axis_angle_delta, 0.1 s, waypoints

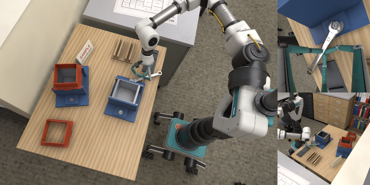R 447 -152 1, -11 29 -95, 61 -74 -30, 6, tips 0 -9 164, 5 7 167, -6 8 167. Base. Camera 421 319 987, 2 -37 -93, -95 -31 10

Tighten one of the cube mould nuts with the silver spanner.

position: 0.3 -0.3 0.2; rotation: -0.70 -0.71 -0.08 17.2; gripper: 3.5; thumb: 0.0 -1.7 0.4; index: 1.7 0.6 0.0; middle: -1.6 0.6 0.0
base: 0.0 0.0 0.0
